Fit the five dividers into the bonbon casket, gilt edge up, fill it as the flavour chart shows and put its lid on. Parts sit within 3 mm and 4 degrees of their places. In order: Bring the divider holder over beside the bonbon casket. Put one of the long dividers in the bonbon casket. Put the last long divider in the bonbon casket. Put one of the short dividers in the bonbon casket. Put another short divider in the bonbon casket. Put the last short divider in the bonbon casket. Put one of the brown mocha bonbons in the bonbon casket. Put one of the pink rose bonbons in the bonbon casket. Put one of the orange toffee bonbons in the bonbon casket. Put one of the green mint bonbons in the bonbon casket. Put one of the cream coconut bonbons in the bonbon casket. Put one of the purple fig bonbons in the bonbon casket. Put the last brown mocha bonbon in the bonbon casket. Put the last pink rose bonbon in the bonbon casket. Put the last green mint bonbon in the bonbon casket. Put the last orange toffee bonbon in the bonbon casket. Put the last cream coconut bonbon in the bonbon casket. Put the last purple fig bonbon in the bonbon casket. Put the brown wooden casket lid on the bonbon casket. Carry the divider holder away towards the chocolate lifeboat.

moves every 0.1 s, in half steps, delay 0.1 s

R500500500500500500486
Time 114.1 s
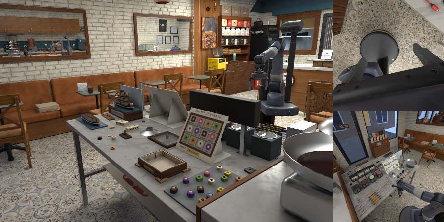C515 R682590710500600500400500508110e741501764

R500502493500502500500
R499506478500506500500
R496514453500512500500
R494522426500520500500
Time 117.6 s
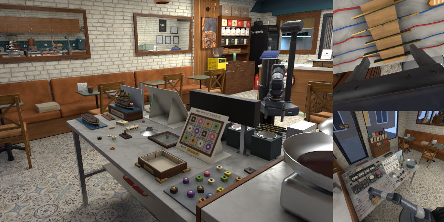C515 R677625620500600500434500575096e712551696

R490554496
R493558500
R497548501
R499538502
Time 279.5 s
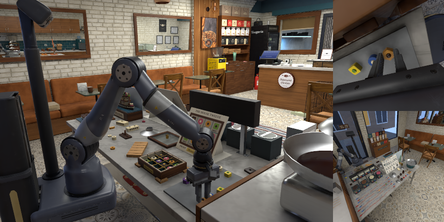C515 R532638436500600500412500453025e471521451

R491450511500494500500
R479440526500488500500
R463446548500478500500
R451462567500468500500
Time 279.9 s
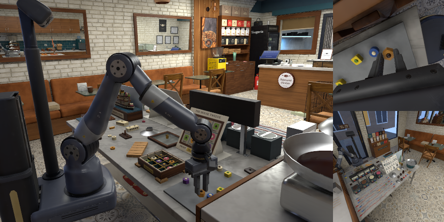C515 R530629439500600499414500449025e465516453

R446478575500462500500
R443490578502462501500
R440496579502462501500
R442500580500462500500
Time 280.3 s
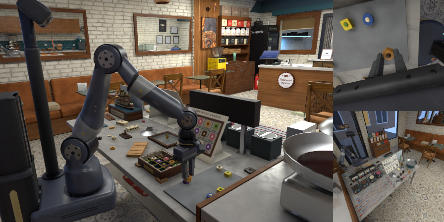C515 R518623455500600500430500428025e454509460

R442500580500462500500
R443500578502462501500
R442500580502460501500
R442500580500460500500
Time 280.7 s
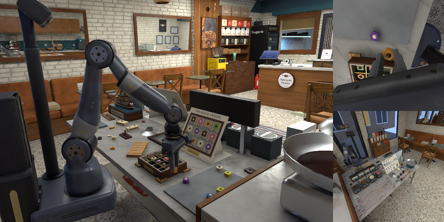C515 R506623472500600499454500411025e444505466

R443500578500462500500
R442500580501462503500
R444502581501462503500
R445506577502462501500
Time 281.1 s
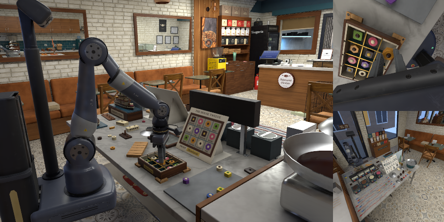C515 R493623489500600499482499402025e436504471

R451512567502466501500
R460518555502472501500
R477522536502482501500
R489520517502490501500
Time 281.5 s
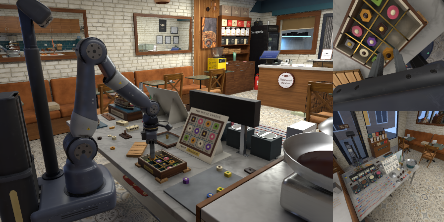C515 R482626504500600499508499400025e434503475

R496514505
R500506500
R501502498
hold
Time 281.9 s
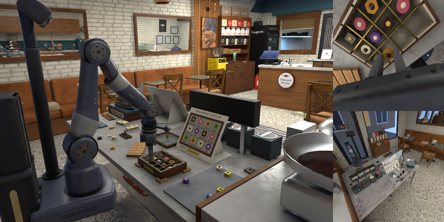C515 R481629507500600500512500401025e436504477

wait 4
R501500498
hold
hold
hold
R501512498
R501526498
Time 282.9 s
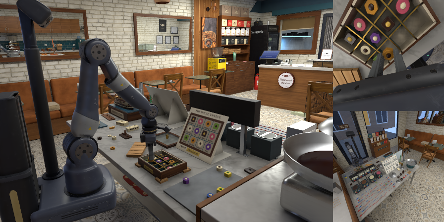C515 R481629507500600500512500401025e436504477

R501530498498500499500
R500522500
R500512500
R501504498500500500503
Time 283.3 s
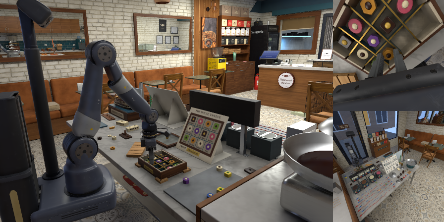C515 R481635507500600499512499401025e441506480

hold
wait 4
R500498500
R500494500
R500484500
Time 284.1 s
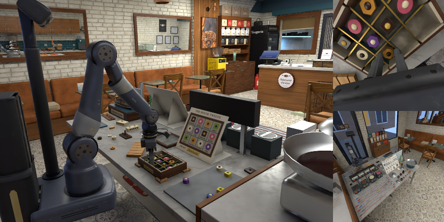C515 R481635506500600499512499401028e441506480

R503474499502498501508
R519468497502496501500
R537470493500492500500
R565476489500484500500
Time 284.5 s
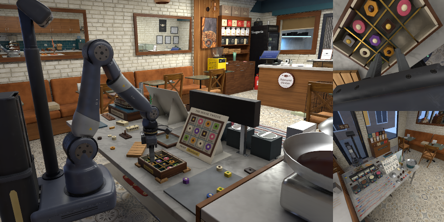C515 R483630506500600500513500401036e438505478

R588484486500476500500
R597492483500472500500
R600496482498472499500
R597498483499472497500
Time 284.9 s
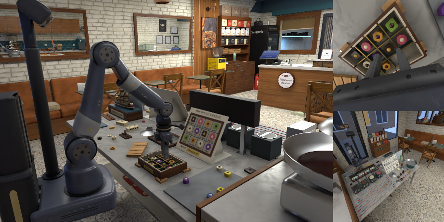C515 R500627504500600500529500404036e446507478

R599498484501470498500
R599498484500470500500
R599500484500472500500
R599500484501472498500
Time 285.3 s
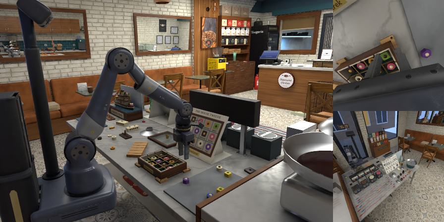C515 R522626501499600500550500413036e460514479

R597500483501472498500
R595500484499472497500
R595502484499472497500
R582506488500474500500
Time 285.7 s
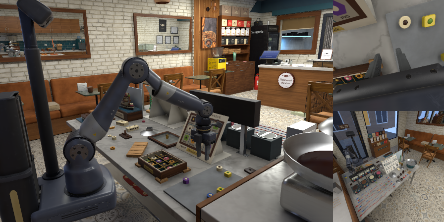C515 R544627497500600500567500426036e474523479

R567512488500478500500
R542516493501486498500
R521518496501492498500
R505510498
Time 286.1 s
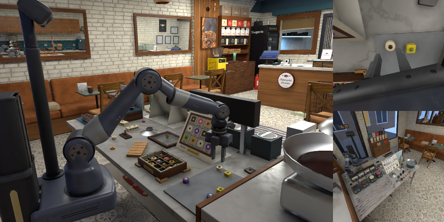C515 R558630495499600500578501437036e484533478

R500504500
R498500499
R498500499
hold
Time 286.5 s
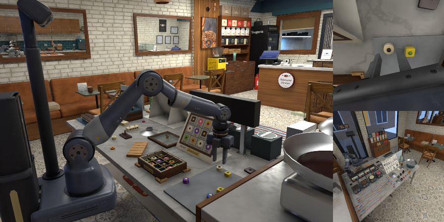C515 R559632495500600500579500438036e485534478

hold
hold
hold
R496498500
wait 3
R501510498
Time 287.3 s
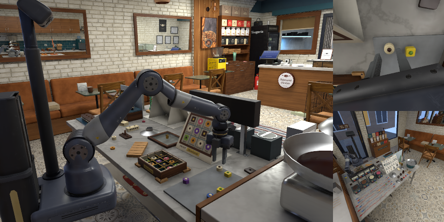C515 R559632495500600500579500438036e485534478

R501522498
R501528498
R501526498
R501516498
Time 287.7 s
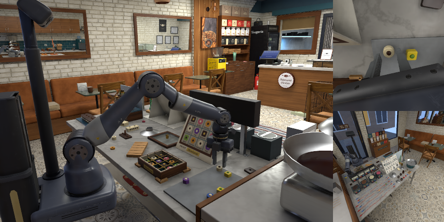C515 R560636495500600500579500438036e486536479

hold
R498498499
R498498499500500500497
R498498499500500500496
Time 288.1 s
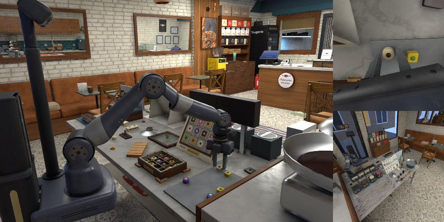C515 R560638495500600500579500438034e487537479

hold
R498498499500500500497
hold
R498498499500500500497
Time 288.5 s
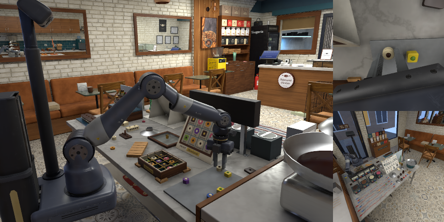C515 R560638495500600500579500438029e487537479

hold
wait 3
R498486499
R496468499
R481448499501502498500
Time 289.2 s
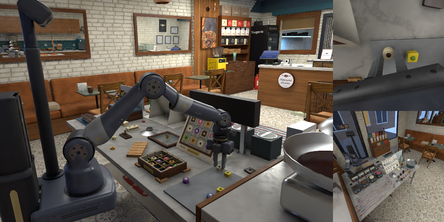C515 R560637495499600500579500438027e487537479

R461440499501504498500
R432444503500508500500
R408464504499510502500
R395480503500510500500
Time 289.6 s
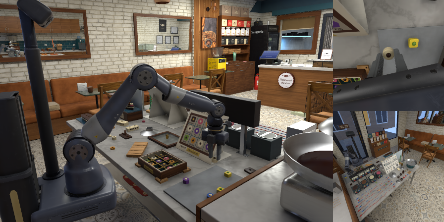C515 R551626495500600500577500436027e478526478

R389492503500510500500
R388498504500510500500
R391500503499510502500
R388500504499512502500
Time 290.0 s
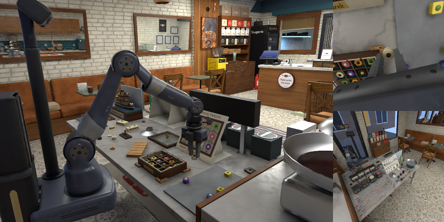C515 R528623496501600500572499430027e461514477

R388500504500512500500
R391502503502510501500
R395506503501510503500
R409512502499510502500
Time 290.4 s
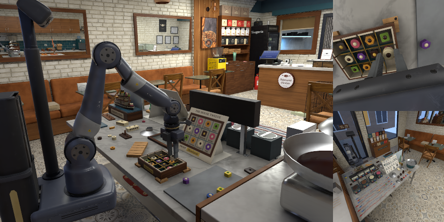C515 R504623497501600500565499424027e445506475

R428518501499508502500
R454522501500506500500
R478520500
R492514499
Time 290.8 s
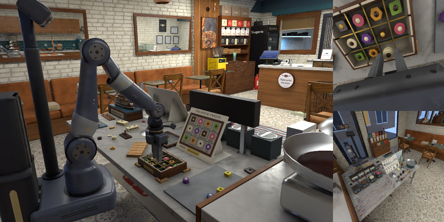C515 R488627498501600499561499420027e437504474

R498506499501500503500
R500502500
hold
hold
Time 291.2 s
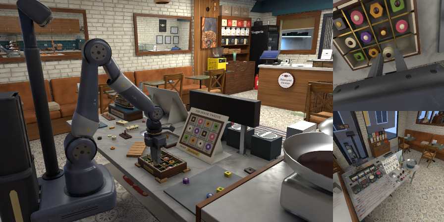C515 R487629498500600500560500420027e439504474

hold
hold
R501500498
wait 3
R503514499
R503526499
R500528500
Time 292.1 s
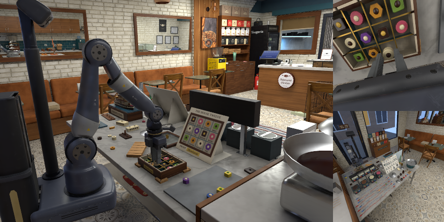C515 R487630498500600500560500420027e440505475

R500522500
R500514500
R501506498500500500503
R499500497
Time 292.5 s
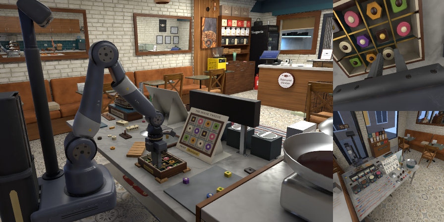C515 R488635498500600500560500420027e444506477

hold
hold
hold
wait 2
R500488500
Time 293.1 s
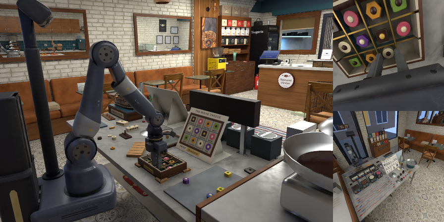C515 R488635498500600500560500420030e444506477

R501474498500500500504
R507466492500502500500
R519466484
R543472468500506500500
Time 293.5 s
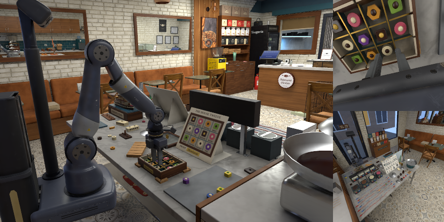C515 R489630497500600500560500420034e441505475

R563480452500508500500
R577488443500510500500
R580496440500510500500
R580502440498510499500
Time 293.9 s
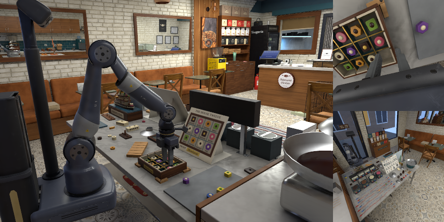C515 R503626486499600500554501416034e445506472

R574504444499510497500
R565510451499510497500
R553514461500508500500
R532518474500506500500
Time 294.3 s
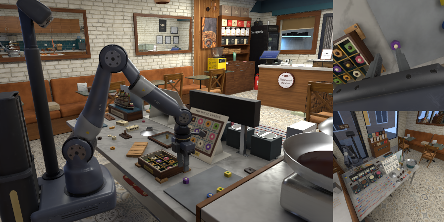C515 R518628475500600500548500412034e456510468

R513518488
R503512497
hold
R500502500
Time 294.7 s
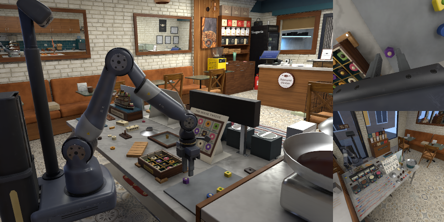C515 R522631473500600500547500412034e461513467

hold
hold
hold
R498510499
R500522500500498500500
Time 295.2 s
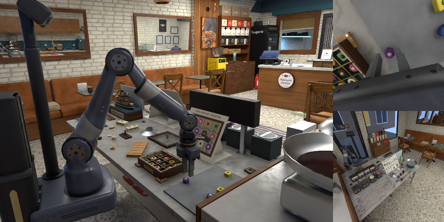C515 R522632473500600500547500412034e461513467

R500528500
R500526500
R498516499
hold
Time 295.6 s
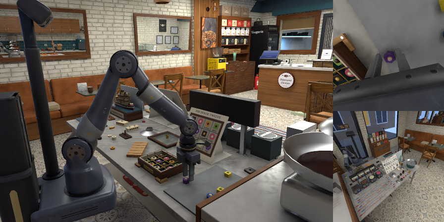C515 R522637473500600500547500412034e465515468

hold
R498500499500500500497
R500500500500500500496
hold
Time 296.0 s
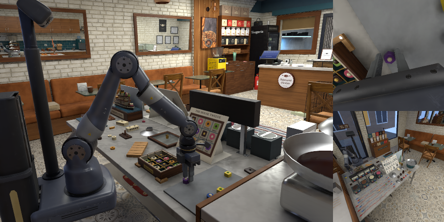C515 R522638473500600500547500412030e465515468

R498498499500500500497
hold
R498500499500500500497
R500500500
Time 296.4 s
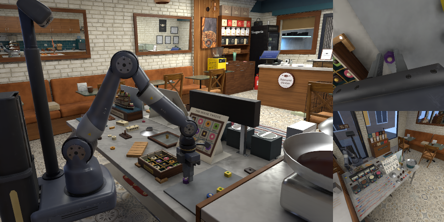C515 R522638473500600500547500412025e465515468

hold
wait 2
R498488499
R498474499501498498500
R495456502501494498500
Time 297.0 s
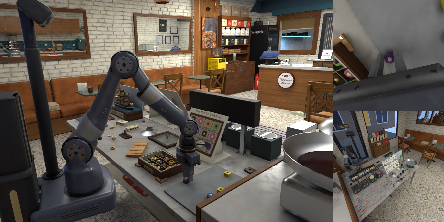C515 R522637473500600500547500412025e465515468

R489448506500490500500
R477450514500482500500
R465460523500472500500
R456470530500466500500
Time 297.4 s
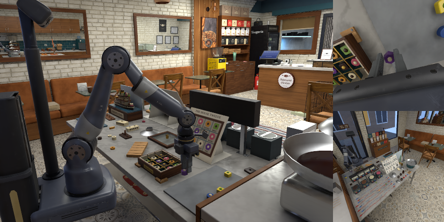C515 R519627475500600500554500416025e457511468

R455482531500466500500
R452492533500466500500
R450498534499466502500
R450502534499466502500
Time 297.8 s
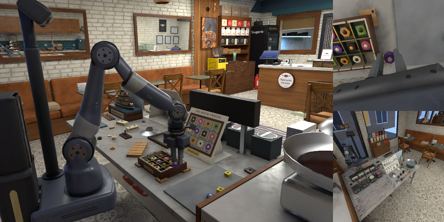C515 R510623481501600500574500433025e447507469

R450506534500466500500
R453512531500468500500
R459518527500474500500
R471522518502484501500
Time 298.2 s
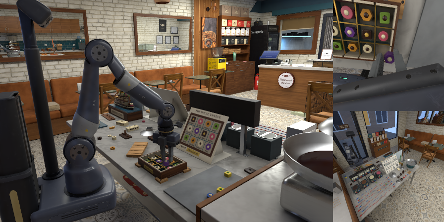C515 R499624489500600499588499453025e442505471

R486520507502492501500
R497514503
hold
R500502500
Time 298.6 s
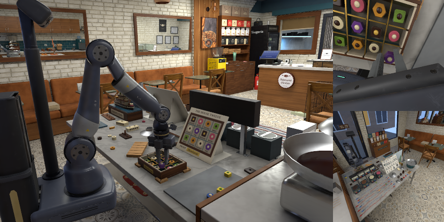C515 R495628491500600500592500461025e442505473

hold
hold
hold
R501514498
R501530498
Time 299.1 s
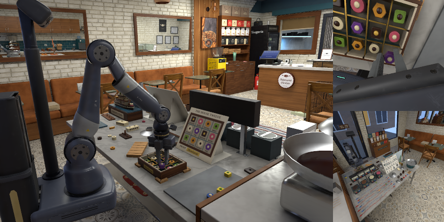C515 R495629491500600500592500461025e443505473

R501530498
R501522498
R499512497
R499506497500500500503
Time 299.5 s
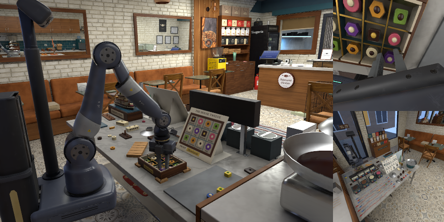C515 R495635491500600500592500461025e448507474

hold
hold
hold
R499496502
R499492504500500500506
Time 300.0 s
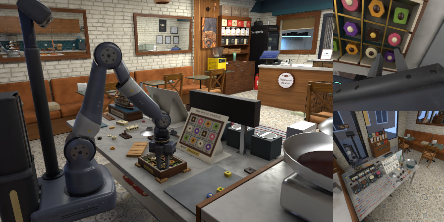C515 R495635491500600500592500461028e448508475

R497482501
R497472503
R498462521
R495458543500502500500
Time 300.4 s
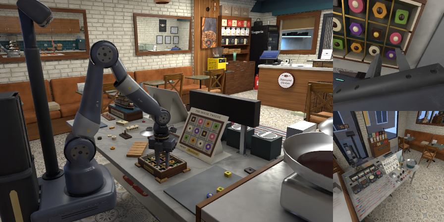C515 R495631492500600500592500461034e445506474

R493468571500504500500
R490480593500504500500
R493490603502504501500
R493496603502506501500
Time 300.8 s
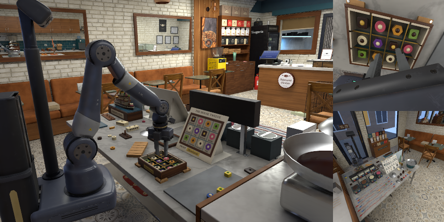C515 R493625509500600499591499458034e441506477

R491500602
R491500602502504501500
R491500602502506501500
R491498602
